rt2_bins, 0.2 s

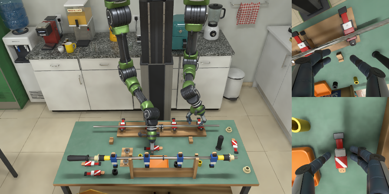R 481 -36 868, 0 0 -100, -100 -2 0, 47, tips 0 -32 145, 12 32 147, -12 32 147. L 372 240 973, -2 -3 -100, 45 89 -3, 47, tips 0 32 145, 12 -32 146, -12 -31 147. Base. Camera 1413 -15 2022, -78 -4 -62, -2 100 -3

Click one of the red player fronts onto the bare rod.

0 128 128 128 128 128 128 179 128 132 128 128 124 128 128 124 128 128 128 128 128 128 128 160 128 128 128 128 128 128 128 128 128 128 128 128
